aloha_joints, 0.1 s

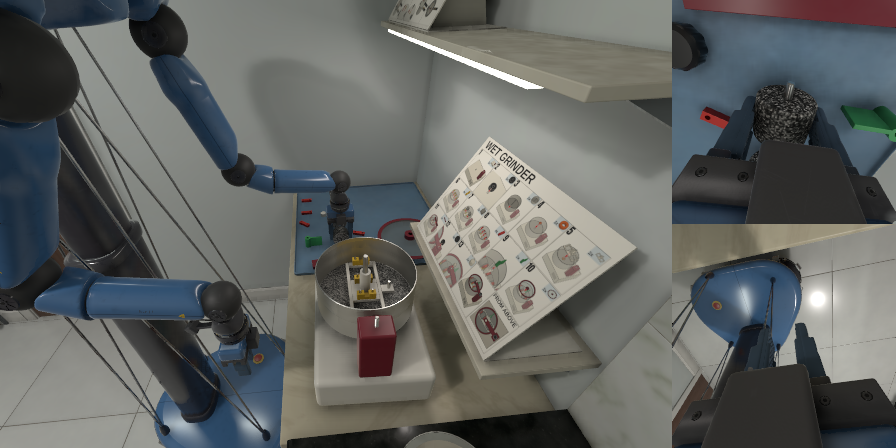R joints 0 -36 116 0 -80 0, 205 -216 74, -1 0 -100, 0 -100 0, 26. L joints 9 9 71 0 -80 -99, 474 280 39, -1 0 -100, -100 0 1, 59. Torso joints 822. Base. Camera 409 -620 758, 4 80 -59, 100 -8 -4
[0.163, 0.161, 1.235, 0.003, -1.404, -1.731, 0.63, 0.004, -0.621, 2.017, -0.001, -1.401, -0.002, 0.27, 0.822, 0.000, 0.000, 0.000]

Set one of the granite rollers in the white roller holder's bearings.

[0.138, 0.135, 1.349, 0.004, -1.483, -1.705, 0.52, 0.008, -0.623, 2.018, -0.001, -1.399, -0.007, 0.27, 0.822, 0.000, 0.000, 0.000]
